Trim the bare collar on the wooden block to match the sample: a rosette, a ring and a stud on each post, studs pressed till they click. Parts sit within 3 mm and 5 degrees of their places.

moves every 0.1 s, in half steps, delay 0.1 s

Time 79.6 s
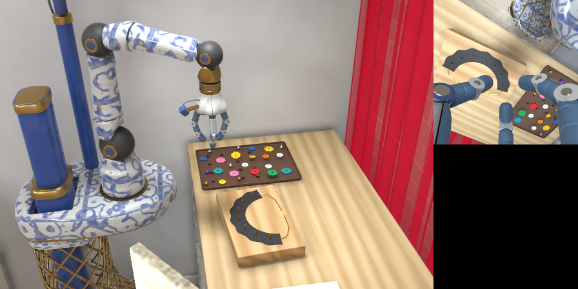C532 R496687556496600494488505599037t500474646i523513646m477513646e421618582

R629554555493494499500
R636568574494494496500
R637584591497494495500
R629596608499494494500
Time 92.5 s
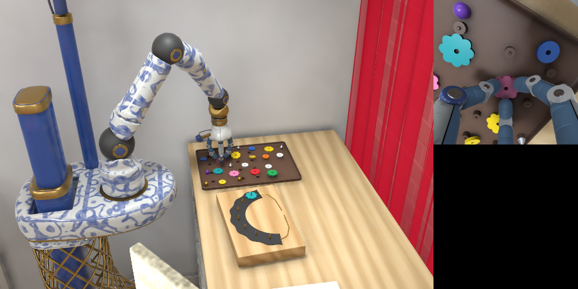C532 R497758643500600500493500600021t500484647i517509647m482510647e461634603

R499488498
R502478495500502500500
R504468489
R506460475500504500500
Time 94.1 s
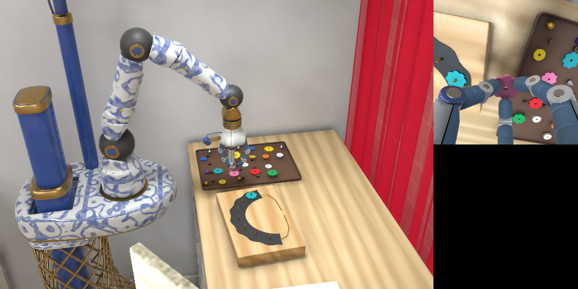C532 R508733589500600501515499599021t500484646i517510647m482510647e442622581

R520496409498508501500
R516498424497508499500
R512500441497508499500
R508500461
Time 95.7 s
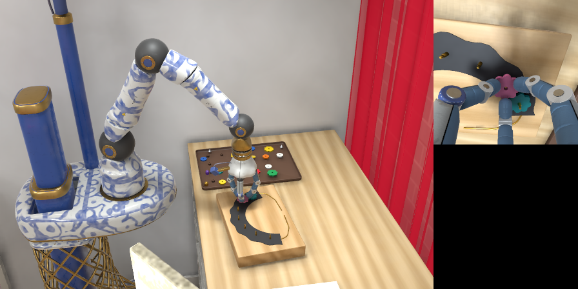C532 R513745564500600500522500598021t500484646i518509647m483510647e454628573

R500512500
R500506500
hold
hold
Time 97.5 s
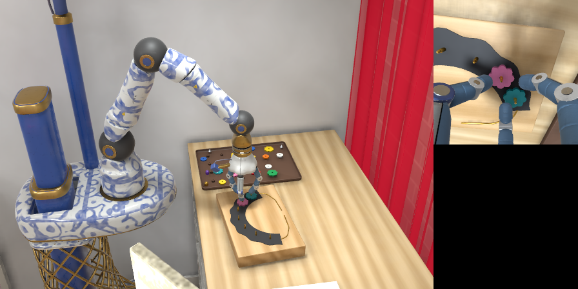C532 R515741569500600500521500598038t500473646i523513646m477513646e452627576

R529498597501496502500
R531502600503496501500
R529506601502496499500
R527506602
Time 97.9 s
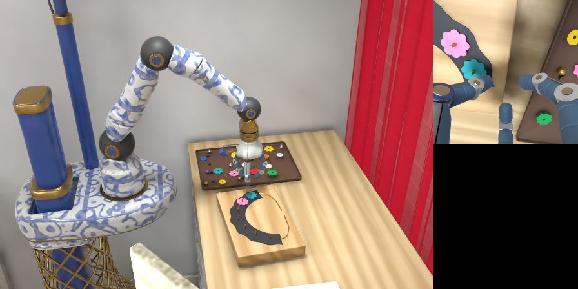C532 R521741587499600500519500598038t500473646i523513646m477513646e456629580

R530506603502498499500
R531508600502496499500
R531510600
R529510601502496499500
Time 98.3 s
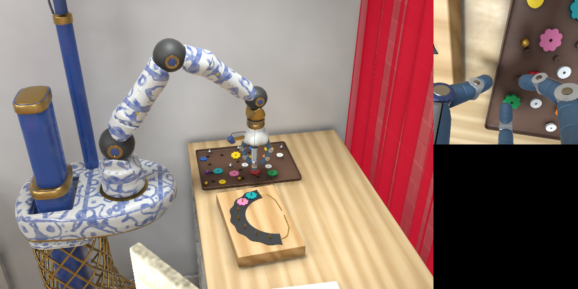C532 R529743612499600500516500599038t500473646i523513646m477513646e466635591

R529510601
R531512600502498499500
R531514600501496497500
R530516598
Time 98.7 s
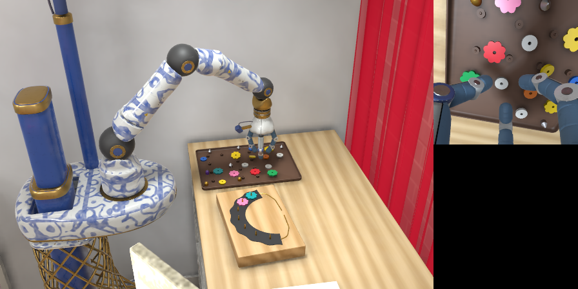C532 R536745634499600500514500599038t500473646i523513646m477513646e474645602

R528516593502498499500
R525518583502498499500
R521516570
R516514554502498499500
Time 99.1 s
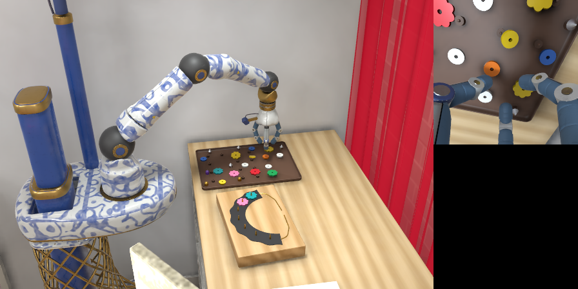C532 R542749654499600499512501599038t500473646i523513646m477513646e480657613

R512510534
R507504515
hold
hold
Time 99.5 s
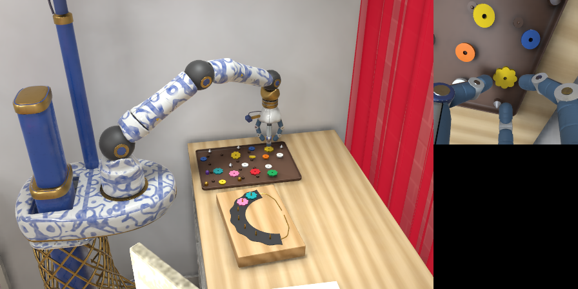C532 R544751660500600500511500599038t500473646i523513646m477513646e482661616

hold
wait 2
R500498500
R502498499
hold
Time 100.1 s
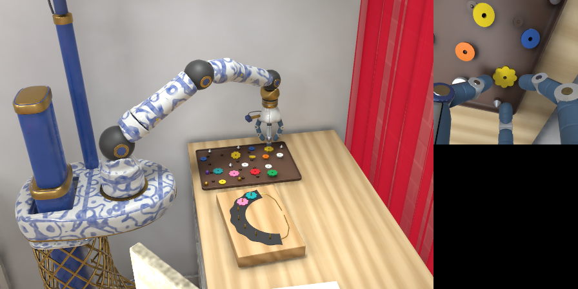C532 R545751660500600500511500599038t500473646i523513646m477513646e482661615

hold
hold
R497516499
R497532499
R500532500
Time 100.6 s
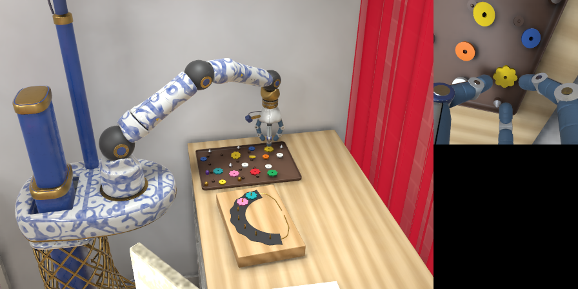C532 R544753660500600500511500599038t500473646i523513646m477513646e483662616

R500526500
R500516500
R500510500
hold
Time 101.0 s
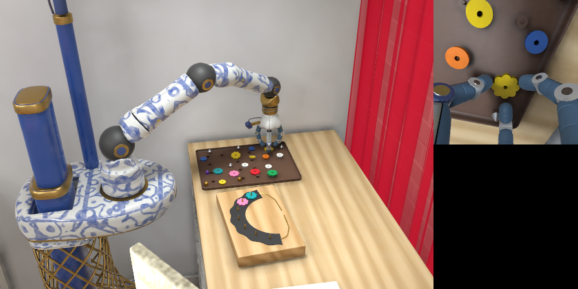C532 R545758660500600500511500599038t500473646i523513646m477513646e483664616

hold
hold
Rt500505500i496498500m504498500
hold
Ri496498500
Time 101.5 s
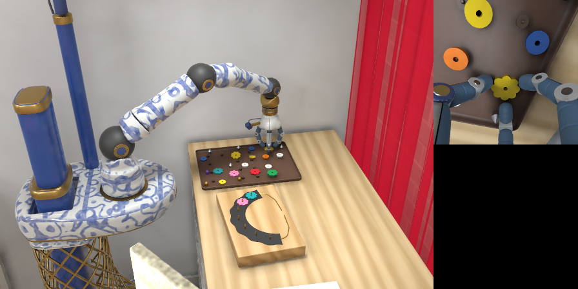C532 R545759660500600500511500599034t500475646i522512646m478513646e483664616

Rt500505500i496498500m504498500
Rt500505500i496498500m504498500
Ri496498500m504498500
Rt500505500i496498500m504498500
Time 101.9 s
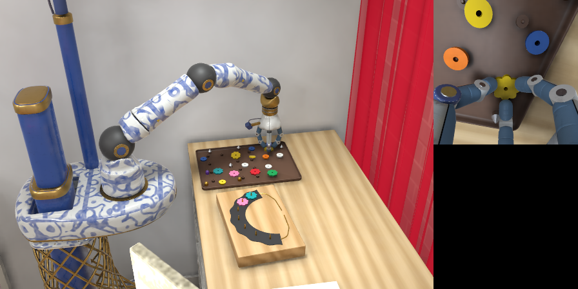C532 R545758660500600500511500599025t500481646i518510646m482511646e483664616

Rt500505500i500500499m499500500
Rt500505500i500500499
Rt500501499i496498498m503498498
Rt500503498i492495497m508495497
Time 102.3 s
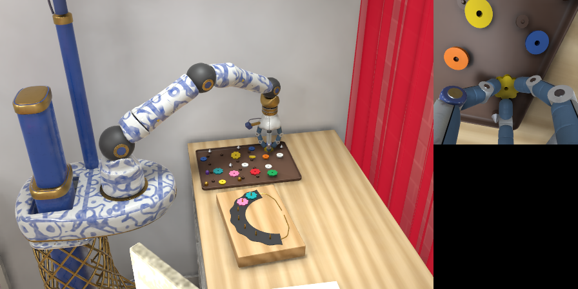C532 R545758660500600500511500599022t500486647i518510646m482511647e483664616

Rt500506496i488493495m513493494
R499496498
R499488498m512494495
R498478496
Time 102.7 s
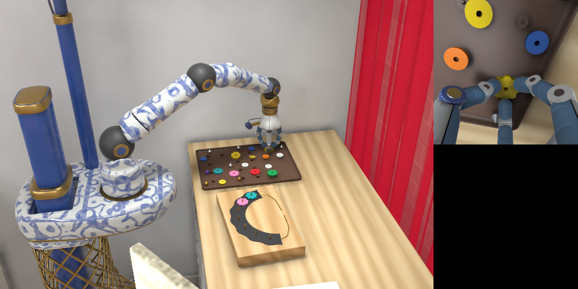C532 R544758660500600500511500599021t500485646i518509647m482510647e483663616

R497470488
R492464473
R485462454
R481458436498502501500
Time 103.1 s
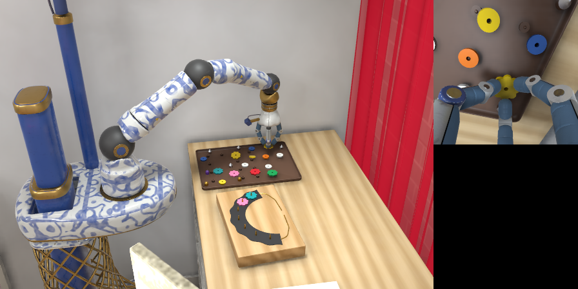C532 R543752657500600500511500599021t500485646i517510647m482510647e481659613

R476456421498504501500
R473458413
R470462408498504501500
R471466405498504501500
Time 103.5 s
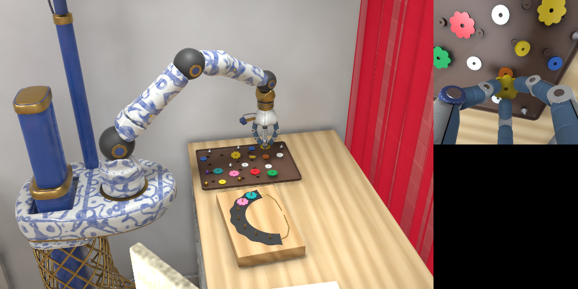C532 R538743641500600500513500599021t500485646i517510647m482510647e474645603

R471472403
R471476403499504503500
R471480403
R470482402498504501500
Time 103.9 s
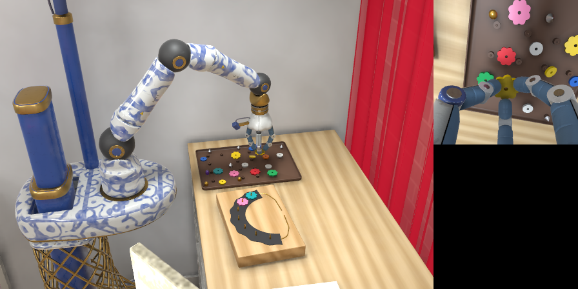C532 R531737620500600500516500599021t500485646i517510647m482510647e465635592

R470484402
R470488402498502501500
R470492402498504501500
R470492402
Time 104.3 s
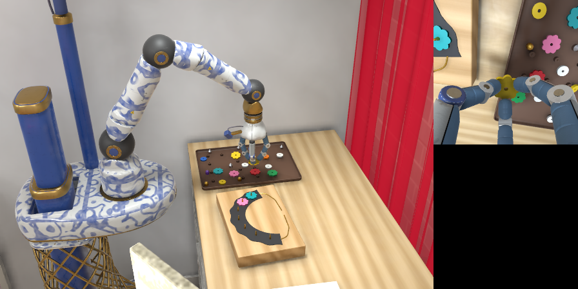C532 R524733598501600500518500598021t500485646i517510647m482510647e455628584

R470494402499504503500
R470496402
R471496403500504500500
R470498408
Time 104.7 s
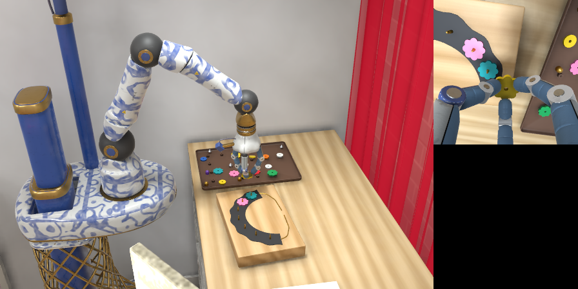C532 R516732574500600500521500598021t500485646i517510647m482510647e447624577

R474498415498502501500
R480498428498502501500
R483500444498502501500
R488500466498502501500
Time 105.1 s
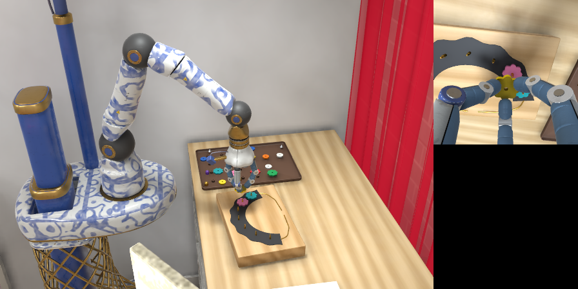C532 R510732557500600501523499597021t500485646i517510647m482510647e444624573

R495500485
hold
hold
hold
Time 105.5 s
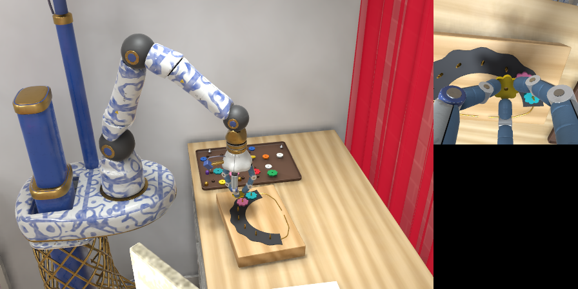C532 R509732554500600500523500597021t500485646i517510647m482510647e444624573

R498522501500494500500
R498546501500490500500
R500548500
R500538500
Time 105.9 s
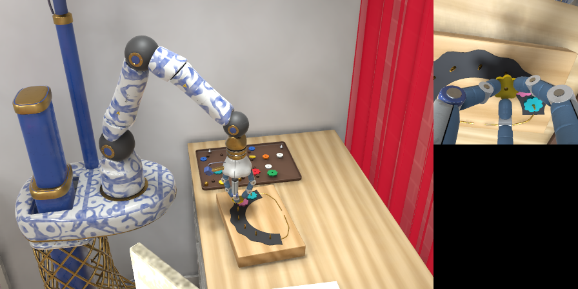C532 R509739554500600500519500598021t500485646i517510647m482510647e448625571

R498530501
R500522500
R500518500
R500516500
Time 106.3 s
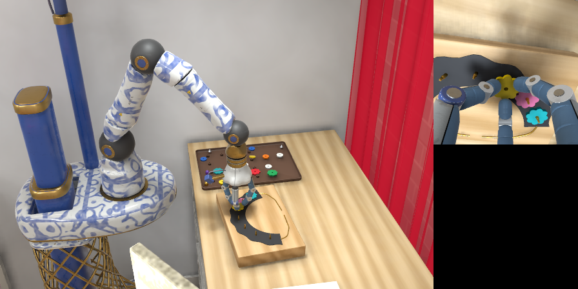C532 R509745554500600500519500598021t500485646i517510647m482510647e451627570

R500514500
R500512500
R500508500
hold
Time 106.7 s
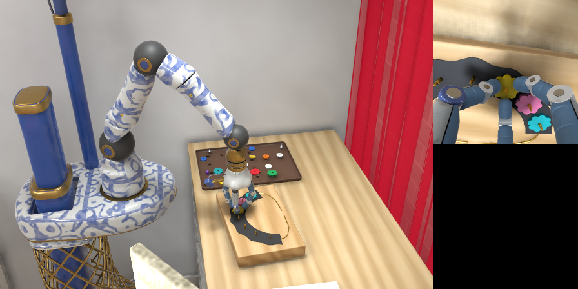C532 R509747554500600500519500598021t500485646i517509647m482510647e452628569

hold
Rt500505497i490495495m511495495
R500500500t500499499i496498498m505498497
Rt500492500i503502499m498502499
Rt500490501i505504500m495504500
Rt500490501i506505500m494505500
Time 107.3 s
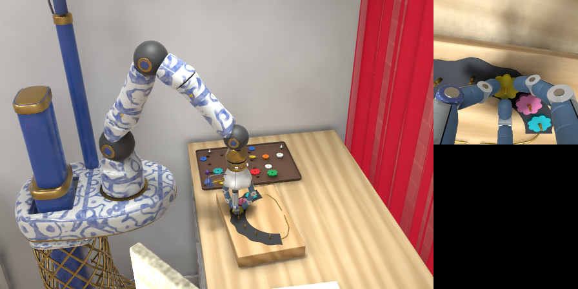C532 R509748554500600500519500598023t500483646i518509646m482509646e452628569

Rt500495501m496503501
Ri502501500m498501500
hold
R500492500
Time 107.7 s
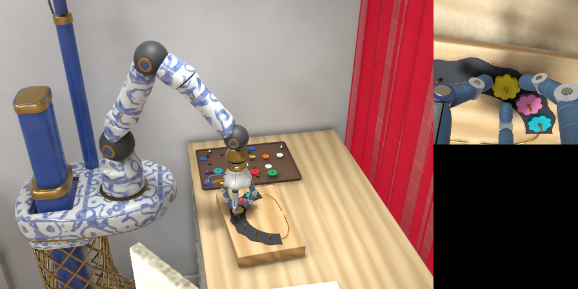C532 R509748554500600500519500598038t500473647i523513646m477513647e452628569

R500480500
R502470510
R507468525500502500500
R514476549500504500500
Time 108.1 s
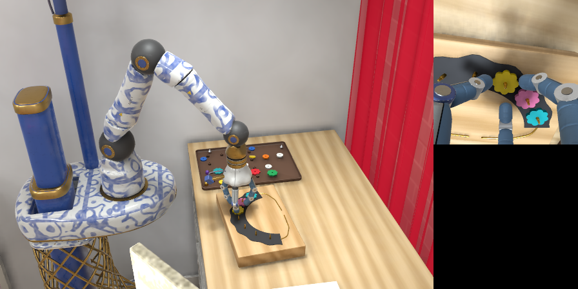C532 R509744555500600500519500598038t500473647i523513646m477513647e450627571

R519490575500504500500
R524500590500506500500
R526506594500506500500
R524508595503506501500
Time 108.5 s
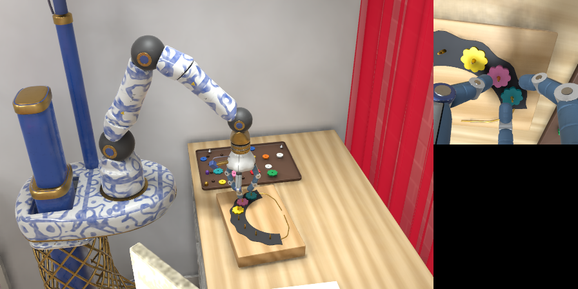C532 R514741572500600499523501597038t500473647i523513646m477513647e452627577

R523510593502506499500
R523512593502506499500
R526514594502506499500
R525516592502506499500
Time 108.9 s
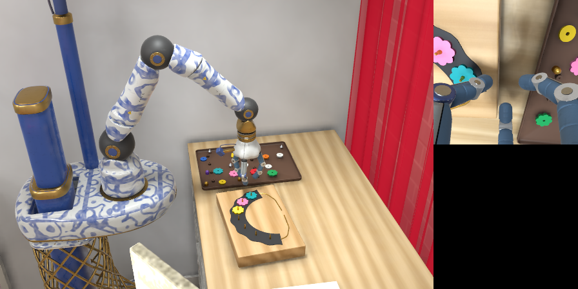C532 R520744593500600499528501596038t500473647i523513646m477513647e458630584

R522518591502506499500
R521520587502506499500
R520520577500504500500
R519518564500504500500
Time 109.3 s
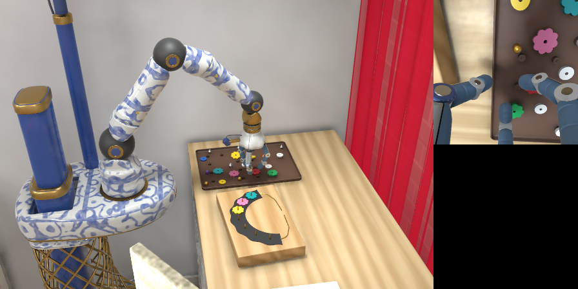C532 R525747610500600500532500595038t500473647i523513646m477513647e464634590

R513516551502504499500
R506512532
R503506512
hold
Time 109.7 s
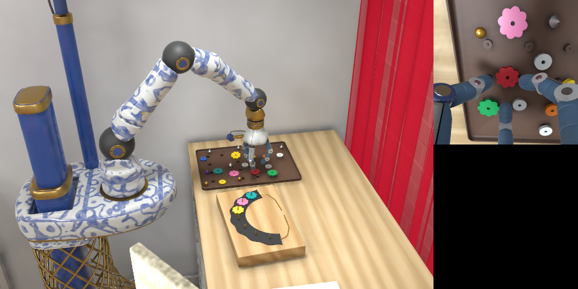C532 R528751621500600499534501594038t500473647i523513646m477513647e469638596

hold
hold
R498514501
R496528500
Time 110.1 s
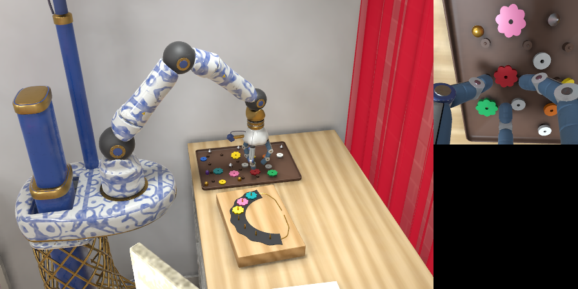C532 R528751621500600500534500594038t500473647i523513646m477513647e469638596

R497530499
R498526501
R500516500
R500508500
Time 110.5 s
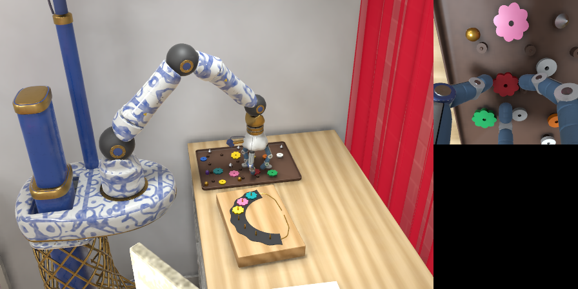C532 R528758621500600500534500594038t500473647i523513646m477513647e472641597

R499504498
hold
hold
hold
